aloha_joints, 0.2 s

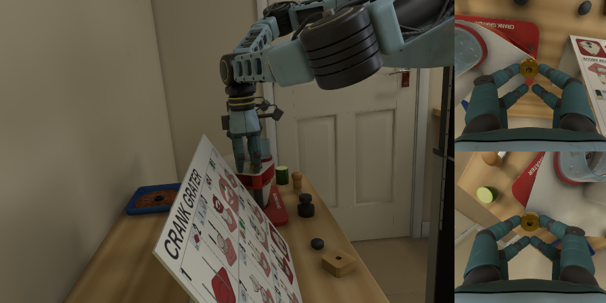R joints 93 41 -115 104 -93 67 -166, 449 -164 156, 0 0 -100, 66 75 0, 24, tips 19 -20 130, 19 19 131, -19 6 127, -19 -7 127. L joints 68 21 -85 90 -110 87 163, 456 37 156, 0 0 -100, -7 100 0, 24, tips 19 18 131, 19 -22 131, -19 -10 128, -19 11 128. Torso joints 810. Base. Camera 481 814 414, 2 -96 -27, -99 0 -10
[1.195, 0.371, -1.486, 1.575, -1.923, 1.522, 2.843, 0.21, 0.019, 0.018, 0.131, 0.019, -0.022, 0.131, -0.019, -0.010, 0.128, -0.019, 0.011, 0.128, 1.626, 0.723, -2.013, 1.813, -1.631, 1.169, -2.895, 0.21, 0.019, -0.020, 0.130, 0.019, 0.019, 0.131, -0.019, 0.006, 0.127, -0.019, -0.007, 0.127, 0.810, 0.000, 0.000, 0.000]

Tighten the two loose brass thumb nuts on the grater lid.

[1.199, 0.368, -1.491, 1.574, -1.920, 1.520, 2.790, 0.08, 0.019, 0.005, 0.126, 0.019, 0.000, 0.123, -0.019, 0.000, 0.124, -0.019, 0.001, 0.124, 1.627, 0.729, -2.013, 1.817, -1.632, 1.171, -2.837, 0.08, 0.019, -0.007, 0.126, 0.019, -0.002, 0.122, -0.019, -0.002, 0.124, -0.019, -0.001, 0.124, 0.810, 0.000, 0.000, 0.000]
